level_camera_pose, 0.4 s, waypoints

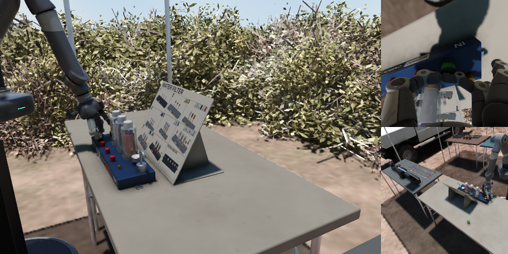R -408 451 1277, 27 96 7, -6 -6 100, 0, tips 0 -17 150, 30 111 167, 0 4 151, -30 111 168. Base. Camera 518, -1 31 95, 100 2 0
R398613569527596507494494600000t500500500i500500500m500500500r500500500 B500500500

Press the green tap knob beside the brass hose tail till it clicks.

R397613571526596507494494600012t500498507i500491505m500512508r500493504
